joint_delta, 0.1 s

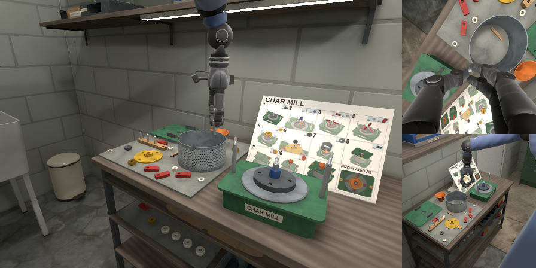R joints 112 32 -121 88 -71 18 94, 870 -239 211, 1 1 -100, 63 78 1, 0, tips 0 -10 176, 15 13 178, -15 5 175. Torso joints 734. Base. Camera 351 -758 433, 61 71 -35, 76 -65 1

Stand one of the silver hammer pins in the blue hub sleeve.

R512531479482495507448500t500507497i500491497m500499500 B500500500
